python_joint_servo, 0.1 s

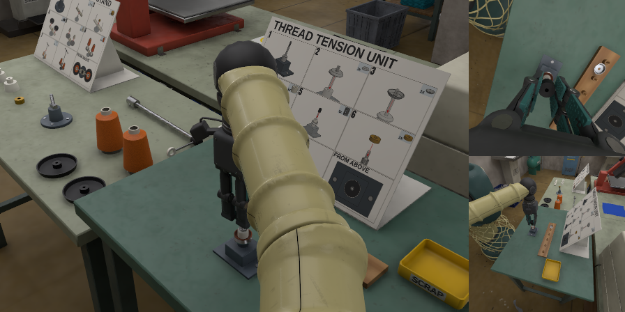R joints 116 50 81 107 -71 -95 138, 687 -213 108, 0 0 -100, 99 15 0, 24. Torso joints 430. Camera 250 -683 620, 56 63 -54, 75 -67 0
arm.servo_j([2.022, 0.870, 1.415, 1.874, -1.237, -1.664, 2.416])
arm.gripper.move(0.024)
torso.move(0.430)

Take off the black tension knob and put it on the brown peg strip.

arm.servo_j([1.991, 0.872, 1.457, 1.872, -1.248, -1.686, 1.977])
arm.gripper.move(0.017)
torso.move(0.429)
